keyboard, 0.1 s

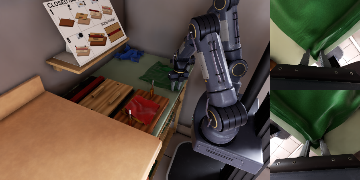R 367 667 1099, 3 100 1, -37 0 93, 29. L 259 666 887, -3 100 1, 97 2 25, 29. Base. Camera 680, 1 61 79, 100 -1 0

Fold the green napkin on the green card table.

R> z8 L> z7
